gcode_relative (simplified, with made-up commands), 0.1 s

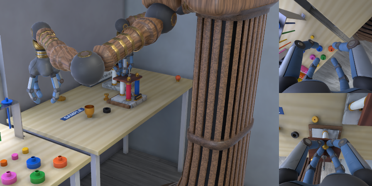R 606 -111 173, -1 0 -100, -56 -83 1, 18, tips 0 -19 178, 18 0 177, 0 19 177, -19 -1 177. L 446 560 268, 0 0 -100, 0 -100 0, 69, tips 0 45 179, 44 0 179, 0 -44 179, -44 0 179. Base. Camera -778 1442 874, 58 -72 -37, -77 -63 2

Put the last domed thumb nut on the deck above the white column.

T1 G91 G1 X0.0 Y0.0 Z0.0 A-0.1 B-0.4 C-4.5 S3.4
T2 G91 G1 X0.0 Y0.0 Z0.0 A0.0 B0.0 C0.0 S69.7
